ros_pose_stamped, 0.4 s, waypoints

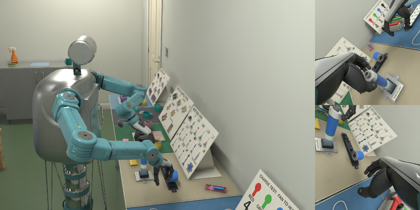R 481 -301 133, 0 0 -100, 71 70 0, 44, tips 15 17 124, 23 76 125, 6 76 125. L 388 -69 183, 0 -1 -100, -99 12 0, 40, tips 15 -19 124, 24 -75 126, 6 -74 125. Base. Camera 440 -1494 920, 1 94 -34, 100 0 2
right_pose: {position: {x: 0.4813, y: -0.3007, z: 0.1333}, orientation: {x: -0.387, y: -0.922, z: 0.002, w: 0.000}}
right_gripper: {position: 0.0443}
right_thumb: {thumb_x: 0.0151, thumb_y: 0.0169, thumb_z: 0.1242}
right_index: {index_x: 0.0235, index_y: 0.0762, index_z: 0.1253}
right_middle: {middle_x: 0.0063, middle_y: 0.0763, middle_z: 0.1253}
left_pose: {position: {x: 0.3877, y: -0.0685, z: 0.1829}, orientation: {x: 0.662, y: -0.749, z: 0.005, w: 0.003}}
left_gripper: {position: 0.0401}
left_thumb: {thumb_x: 0.0153, thumb_y: -0.0192, thumb_z: 0.1241}
left_index: {index_x: 0.0240, index_y: -0.0747, index_z: 0.1255}
left_middle: {middle_x: 0.0058, middle_y: -0.0741, middle_z: 0.1253}
base: {forward: 0.0000, left: 0.0000, turn_left: 0.000}

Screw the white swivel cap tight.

right_pose: {position: {x: 0.4814, y: -0.3007, z: 0.1332}, orientation: {x: -0.387, y: -0.922, z: 0.002, w: 0.000}}
right_gripper: {position: 0.0445}
right_thumb: {thumb_x: 0.0152, thumb_y: 0.0164, thumb_z: 0.1242}
right_index: {index_x: 0.0237, index_y: 0.0767, index_z: 0.1253}
right_middle: {middle_x: 0.0063, middle_y: 0.0755, middle_z: 0.1252}
left_pose: {position: {x: 0.3872, y: -0.0682, z: 0.1824}, orientation: {x: 0.662, y: -0.750, z: 0.001, w: 0.003}}
left_gripper: {position: 0.0310}
left_thumb: {thumb_x: 0.0153, thumb_y: -0.0262, thumb_z: 0.1241}
left_index: {index_x: 0.0240, index_y: -0.0687, index_z: 0.1255}
left_middle: {middle_x: 0.0068, middle_y: -0.0691, middle_z: 0.1253}
